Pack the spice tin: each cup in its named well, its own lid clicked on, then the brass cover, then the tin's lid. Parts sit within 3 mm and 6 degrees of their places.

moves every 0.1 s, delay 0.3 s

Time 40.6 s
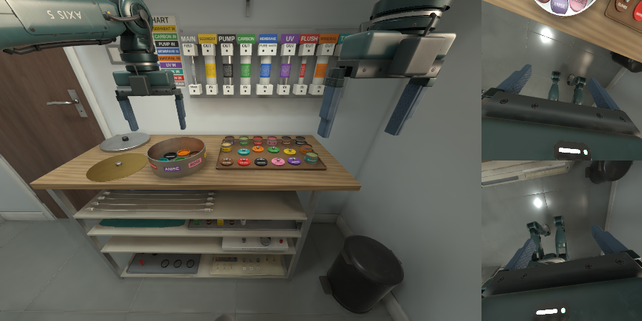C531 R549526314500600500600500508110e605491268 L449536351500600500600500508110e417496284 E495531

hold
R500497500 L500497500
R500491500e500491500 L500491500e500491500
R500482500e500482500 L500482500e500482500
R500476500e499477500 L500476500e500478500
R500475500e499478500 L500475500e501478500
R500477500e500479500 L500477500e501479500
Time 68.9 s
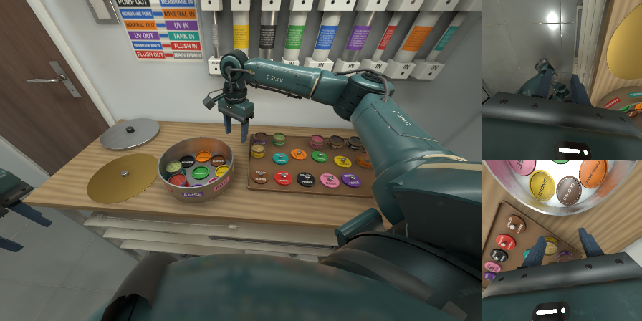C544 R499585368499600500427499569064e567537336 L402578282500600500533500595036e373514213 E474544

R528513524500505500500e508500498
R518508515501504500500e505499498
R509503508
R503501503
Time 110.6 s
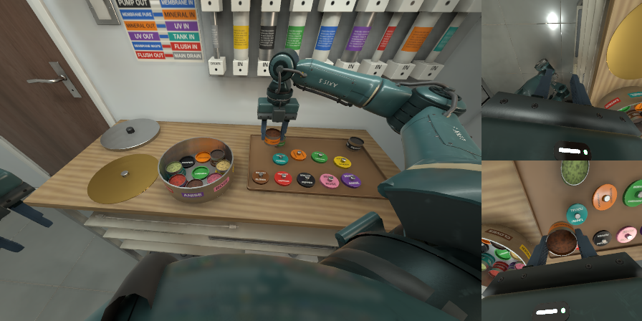C544 R524582361501600500600499497050e589540327 L402579282500600500533500595036e373514213 E474544

R446500504500492500500e451499511
R445500504501491500500e450497508
R445501503501491501500
R447501503500492501500
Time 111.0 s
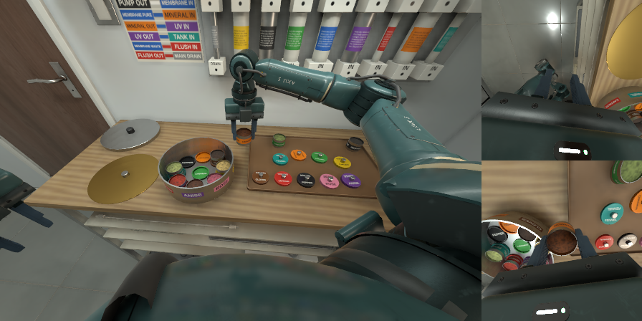C544 R500583363500600500599500510050e569539335 L402579282500600500533500595036e373514213 E474544

R453501503500493500500
R461500502500494500500
R475500501501496500500
R488500501
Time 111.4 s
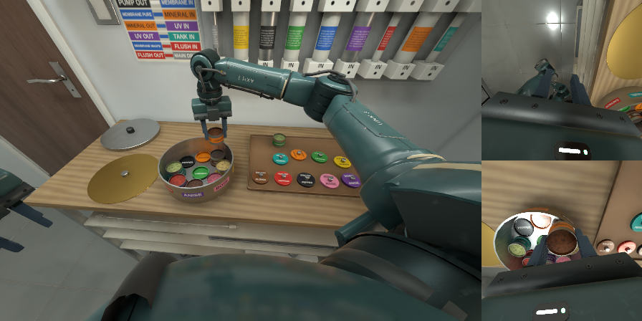C544 R476583364500600500597500523050e546538338 L402579282500600500533500595036e373514213 E474544

hold
R499499501
hold
hold
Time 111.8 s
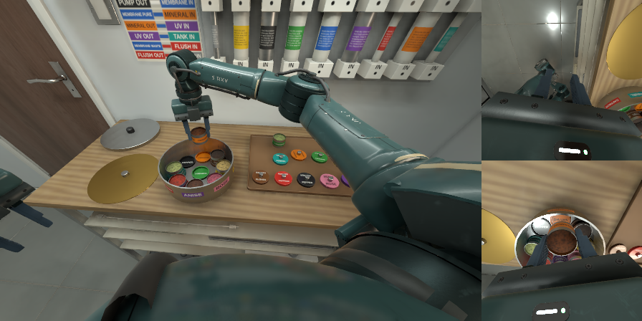C544 R465584365501600501596499529050e533537336 L402579282500600500533500595036e373514213 E474544

R500509500
R500519500
R500533500
R500541500
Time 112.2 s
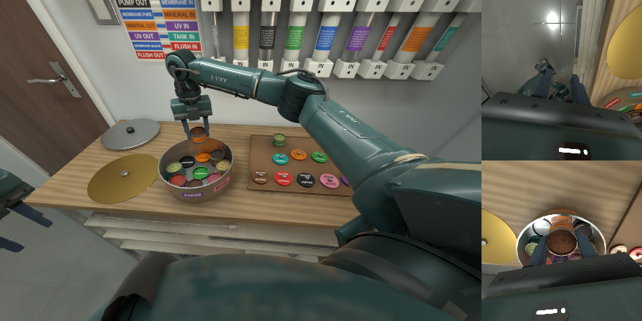C544 R464583365501600501596499529050e533537336 L402579282500600500533500595036e373514213 E474544

R500537500
R500525500
R500515499
R500509499
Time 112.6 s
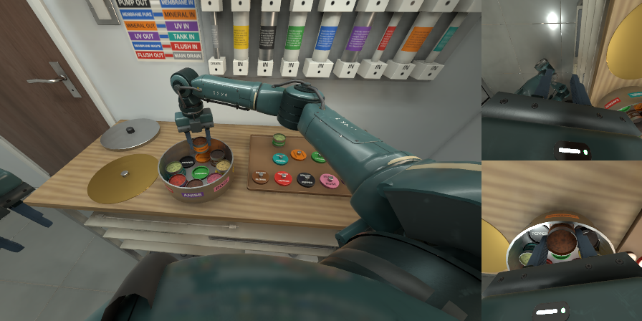C544 R464596365501600501596499529050e533543336 L402579282500600500533500595036e373514213 E474544

R500504500
R500501500500500500510
R500501500500500500505
hold
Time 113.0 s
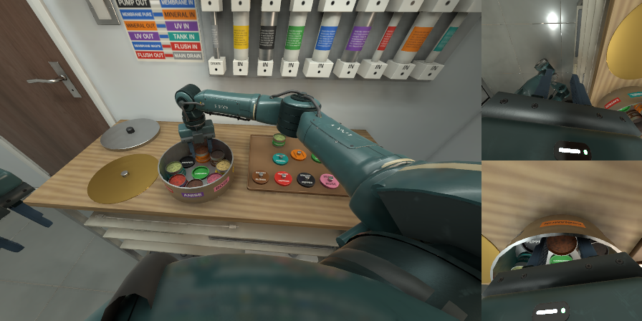C544 R464604365501600501596499529050e533547336 L402579282500600500532500595036e373514213 E474544

hold
hold
hold
R500491500
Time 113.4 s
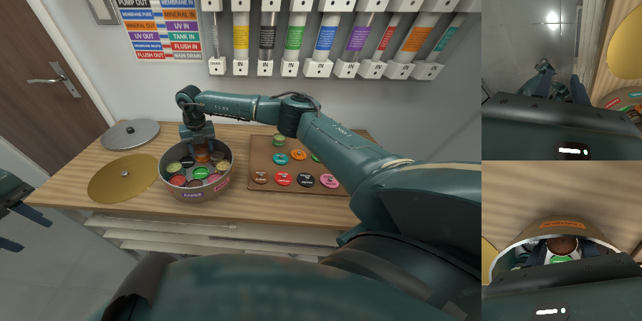C544 R464605365501600501596499529055e533548336 L402579282500600500533500595036e373514213 E474544

R500481500
R500466500
R503457500
R518461502500503500500
R534473503500506500509
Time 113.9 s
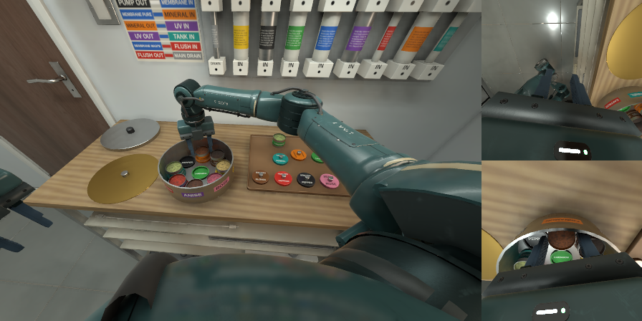C544 R464599365500600501596499529055e534546336 L402579282500600500533500595036e373514213 E474544

R547486504499509500500
R552496504499511500500
R555501505500512500500
R555501505500511500500
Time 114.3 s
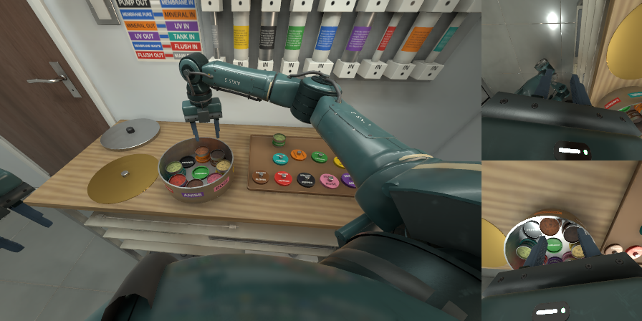C544 R474584366500600501597500523063e541539338 L402579282500600500533500595036e373514213 E474544

R554502505499511500500
R554503504499511500500
R555504504500512499500
R555504505500512499500
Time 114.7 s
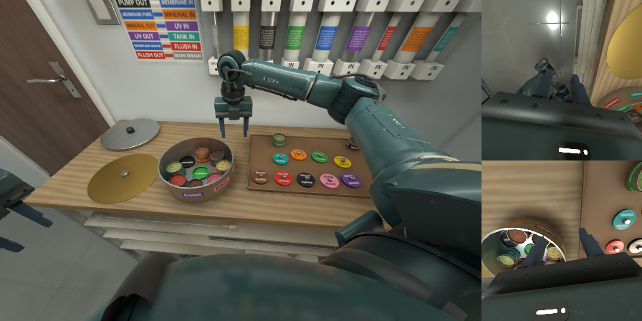C544 R498584368500600501600500506064e563539337 L402579282500600500533500595036e373514213 E474544

R554505505500511500500
R554505505500511500500
R554504504500511500500
R554505504499512500500
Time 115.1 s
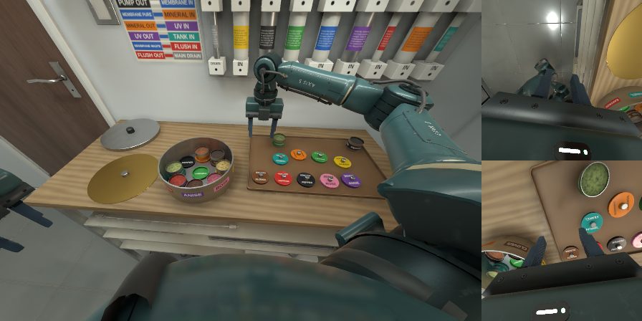C544 R522586370500600500599500488064e582541331 L402579282500600500533500595036e373514213 E474544

R554505505499512500500
R554504505500511499500
R554504505500511499500
R554505505500512500500
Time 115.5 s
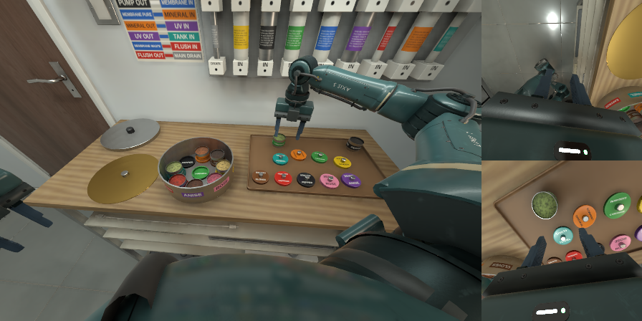C544 R545588371500600500596500471064e598541321 L402579282500600500533500595036e373514213 E474544

R554505505500512500500
R554505504500511500500
R554505504500511500500
R555505505500512500500
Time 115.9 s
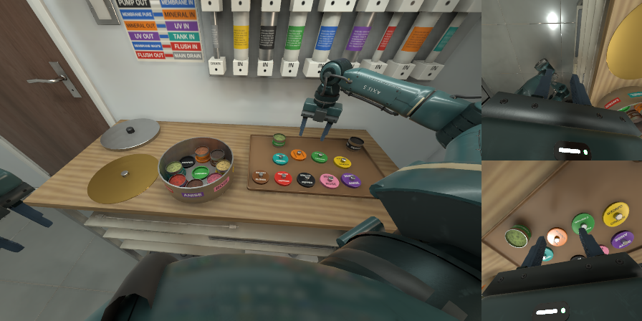C544 R569590373500600500589500455064e608541311 L402579282500600500533500595036e373514213 E474544

R554504505500511499500
R552504505500511499500
R546504504500510500500
R538504503500508500500
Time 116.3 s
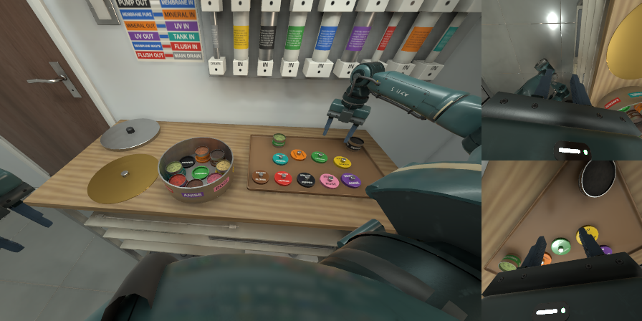C544 R593592375500600500580500440064e614540304 L402579282500600500533500595036e373514213 E474544

R525502502501505499500
R512501501501503499500
R504500501
R501500500
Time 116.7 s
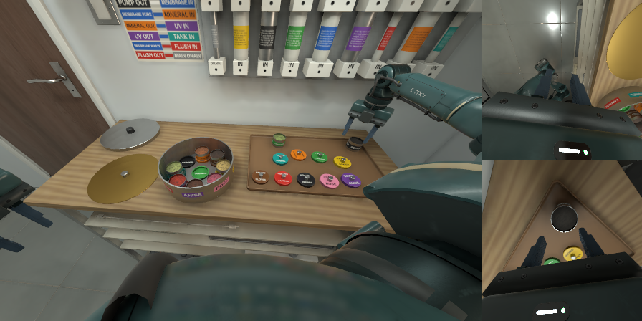C544 R611594377500600499571500430064e615540302 L402579282500600500533500595036e373514213 E474544

hold
hold
R502507501
R503514501
R502520500
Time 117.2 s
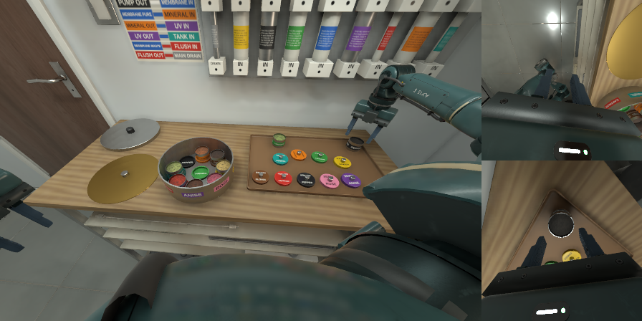C544 R613594377500600500570500429064e615540302 L402579282500600500533500595036e373514213 E474544

R501522500
R500518500
R500510500
hold
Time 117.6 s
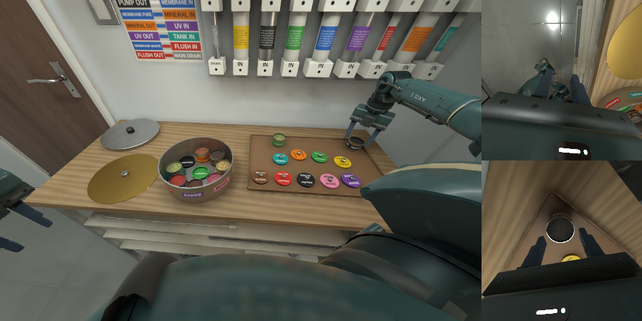C544 R614599377501600500570500429064e615541302 L402579282500600500533500595036e373514213 E474544

hold
R500500500500500500477
hold
hold
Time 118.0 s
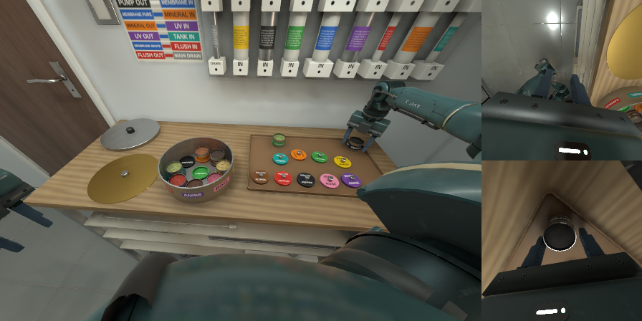C544 R614604377501600500570500429064e615541302 L402579282500600500533500595036e373514213 E474544

hold
hold
hold
hold
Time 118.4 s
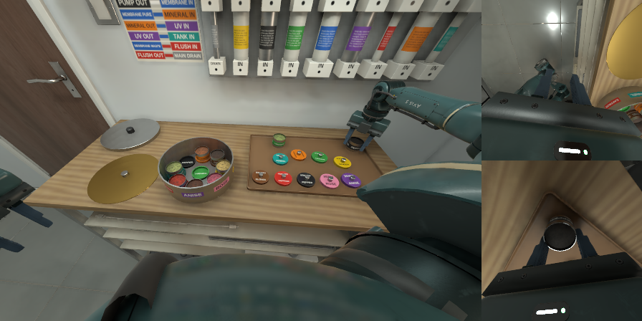C544 R614604377501600500570500429051e615541302 L402579282500600500533500595036e373514213 E474544

hold
R500491500
R499481500
R499466500
R496455499
R482455497500497500500
R466465495499495500500
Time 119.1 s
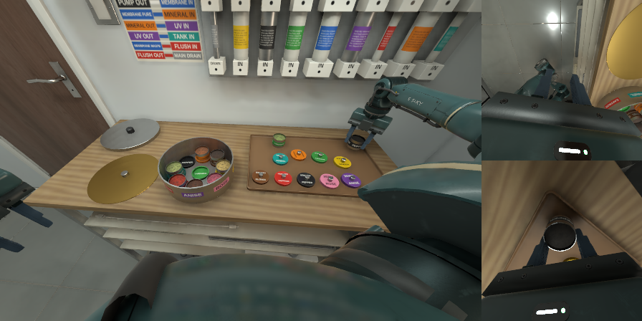C544 R614600377500600500570500429050e615541302 L402579282500600500533500595036e373514213 E474544

R454481494499493500500
R448494494500491500500
R446500493500490500500
R444501493500490501500e493498510 Le500501500
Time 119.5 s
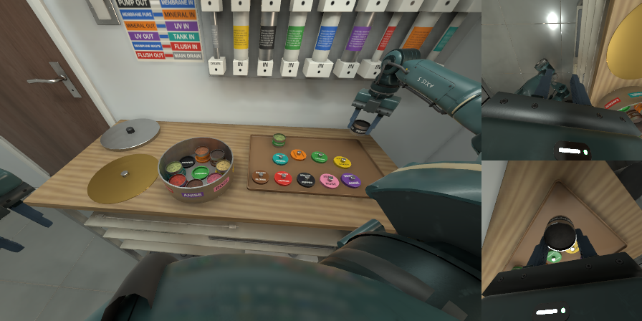C544 R607583376501600500573500431050e615539302 L402579282500600500533500595036e373514213 E474544

R445501492500490501500
R444500492500490500500
R445501492499490500500
R445501493499490500500
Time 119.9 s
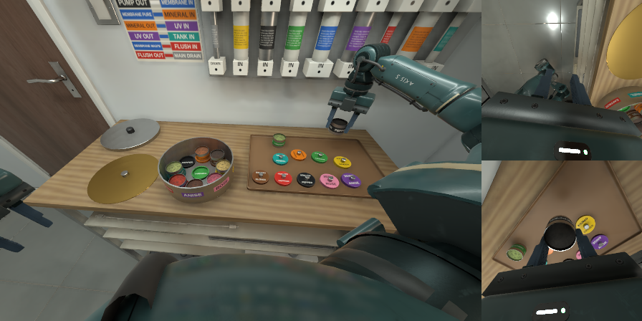C544 R583581373501600500582499442050e613539305 L402579282500600500533500595036e373514213 E474544

R446501493500490501500
R445500493500490501500
R445500493500490500500
R445501493500490500500e471499524
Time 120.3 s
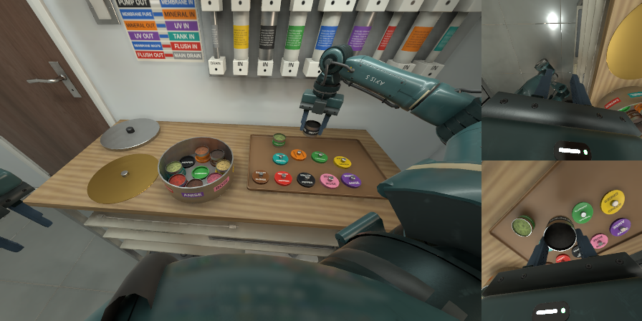C544 R559582370501600500590499456050e606539313 L402579282500600500532500595036e373515213 E474544

R445501493500490500500e468498523
R445500493500490500500e465499522
R445501493500490501500e462500521
R445501493500490501500
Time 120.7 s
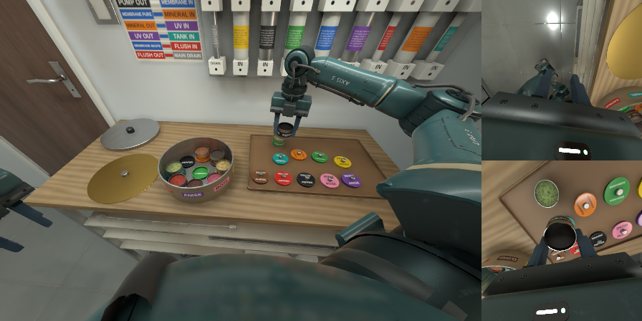C544 R535582367501600500595499470050e595540323 L402579282500600500532500595036e373515213 E474544

R445500492500490500500
R445500492501490500500
R445500493501490500500
R445501493500490501500
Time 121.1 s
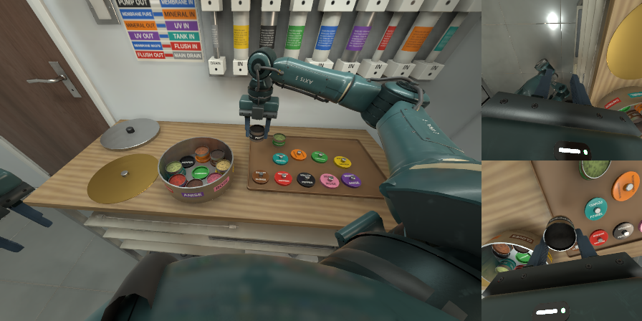C544 R511582364500600500599500484050e578540332 L402579282500600500533500595036e373515213 E474544

R444501493500490501500
R445500493500490500500
R445500493500490500500
R447500493501490501500
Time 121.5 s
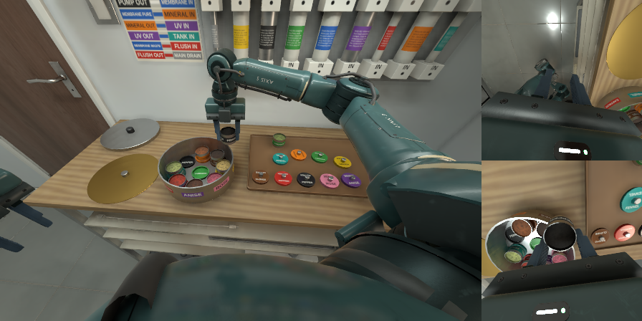C544 R487583360501600500600499500050e557539338 L402579282500600500533500595036e373514213 E474544

R452501493501491501500
R461501495500493500500
R475500497500496500500
R488499499501498501500
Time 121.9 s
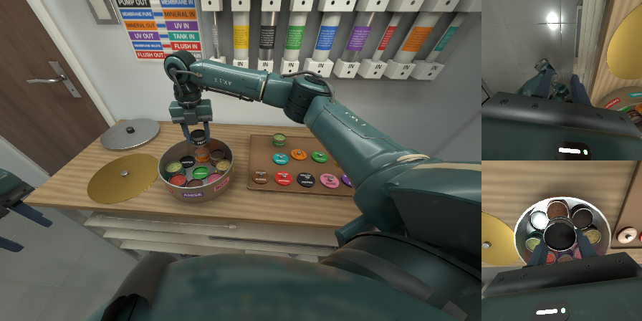C544 R463583357501600500599499515050e534538336 L402579282500600500533500595036e373514213 E474544

R496499500
hold
hold
hold
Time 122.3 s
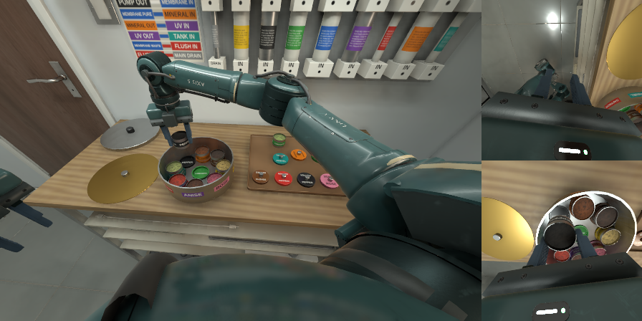C544 R451583356501600500598499522050e522537333 L402579282500600500533500595036e373514213 E474544

R500509500500501500500
R499520499
R499533499499501500500
R500541500500501500500
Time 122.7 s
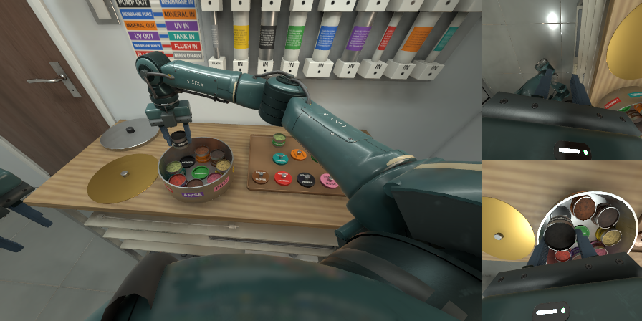C544 R451583356500600501598500522050e522537333 L402579282500600500533500595036e373515213 E474544

R500537501
R500526500
R500515500
R500509500
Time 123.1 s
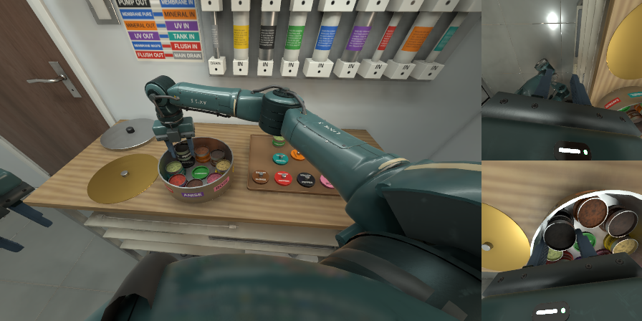C544 R451598356500600500598500520050e522544333 L402579282500600500533500595036e373515213 E474544

R500504500
R500501500500500500510
R500501500499500500505
hold
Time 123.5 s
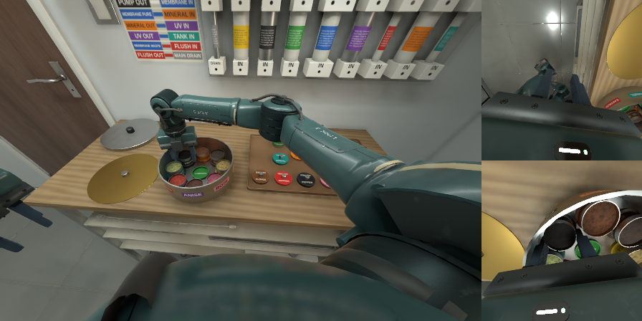C544 R451604356500600501598500520050e522548333 L402579282500600500532500595036e373515213 E474544

R500500499500500500500
hold
hold
hold
